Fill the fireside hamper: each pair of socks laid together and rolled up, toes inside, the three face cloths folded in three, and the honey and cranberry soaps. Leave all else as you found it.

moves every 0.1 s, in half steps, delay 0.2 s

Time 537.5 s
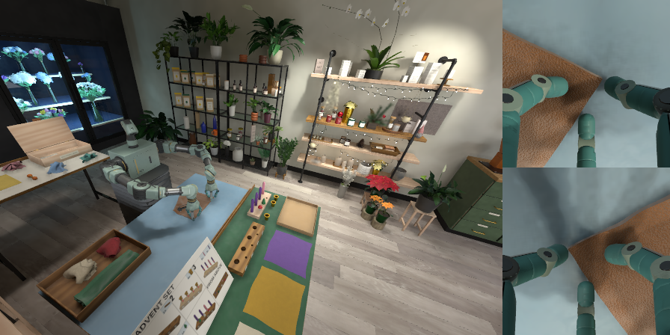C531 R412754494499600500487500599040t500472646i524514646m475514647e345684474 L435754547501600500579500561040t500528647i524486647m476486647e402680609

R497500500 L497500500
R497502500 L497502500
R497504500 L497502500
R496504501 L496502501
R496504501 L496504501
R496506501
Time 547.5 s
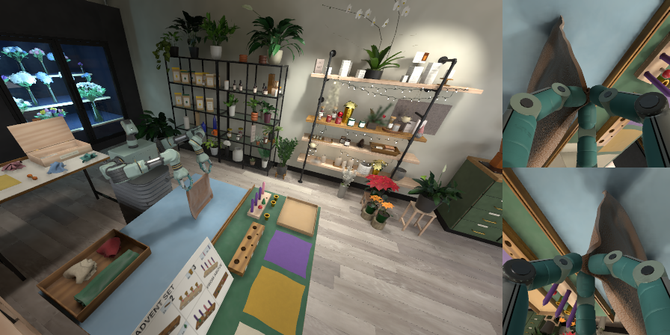C531 R406695496535592485490519598006t500488644i508505643m490505644e329648463 L428694550535593485576481563004t500511645i508496643m491496644e395645628

R452542517501500504500 L452542520501500504500
R448544522503500506500 L449544520503500506500
R446544520503500506500 L448544522503500506500
R448544522503500506500 L446544520503500506500
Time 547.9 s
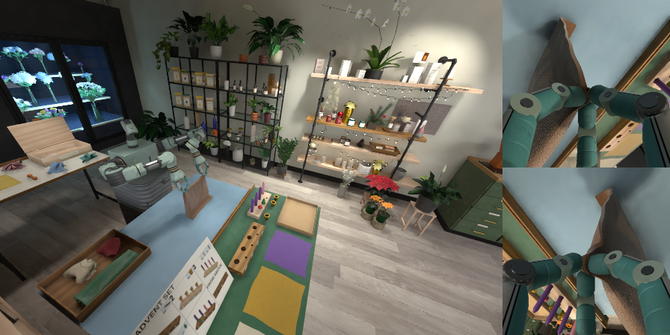C531 R399702499534593486490519598006t500488644i508505643m490505644e327651460 L421702553534593486576482562004t500511645i508496643m491496644e396648632

R446546520503500506500 L446546520503500506500
R446546520503500506500 L448546522503500506500
R451544519501500507500 L452542520501500504500e504518510
R465528513 L466528514501500504500
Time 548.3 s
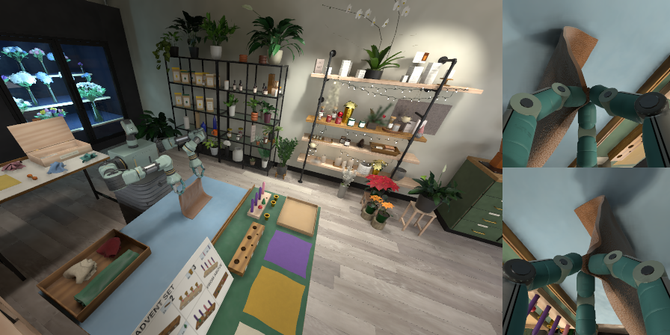C531 R390710503531594487489517598006t500488644i508505643m490505644e326656457 L411710557531594487577483562004t500511645i508496643m491496644e397652634

L482512507
hold
hold
hold
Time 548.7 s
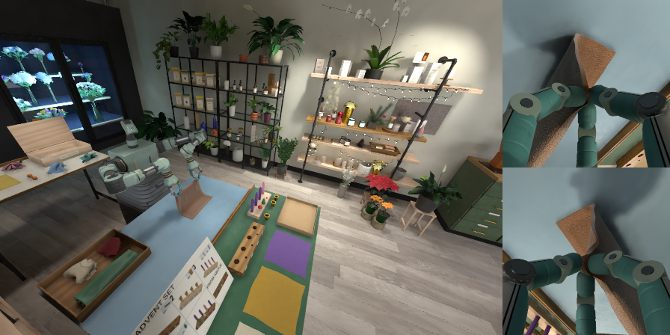C531 R383717506529595488489516598006t500488644i508505643m490505644e326659455 L405716559529595488577485562004t500511645i508496643m491496644e398654636

hold
hold
R485514507503498503500 L483514506500500503500
R470532513504498507500 L468532510501500507500
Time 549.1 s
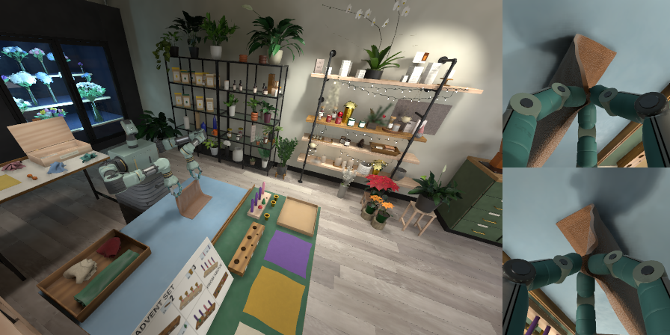C531 R383717506528595488489516598006t500488644i508505643m490505644e326659455 L405716560528595488577485562004t500511645i508496643m491496644e398654636

R459546516504498510500 L456546516504498510500
R456546516504500510500 L455548517504498510500
R456546516504500510500 L455548517504498510500
R456546516506500511500 L455548517504500510500
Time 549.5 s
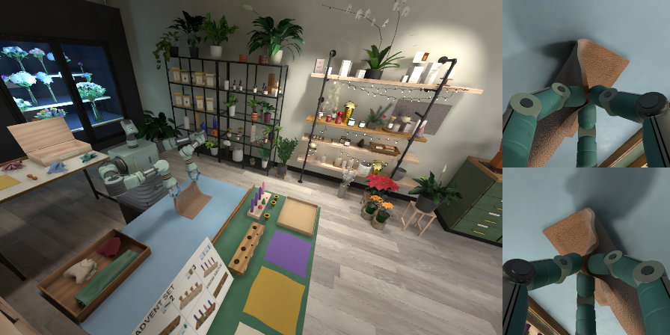C531 R378723508525596490487513598006t500488644i509505643m490505644e326662454 L400722561524596490577487562004t500511645i508496643m491496644e399657636

R456546519506498514500 L453548516504500513500
R455548517507500515500 L453548516507500515500
R453548519506500517500 L452548517507500518500
R456546516507500518500m515492490 L458544517507500518500
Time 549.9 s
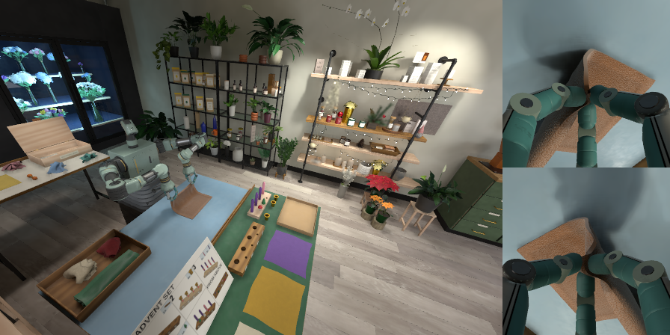C531 R370732511517598494486509599006t500488644i509505643m490505644e326668453 L392732564518598493578491562004t500511645i508496643m491496644e400663636

R479528507506500520500 L480530509507500518500
R504508499509500520500 L507510499509500520500
R525494491509500520500 L524496490509500520500
R531494488509500520500 L528492488507500521500i485508491
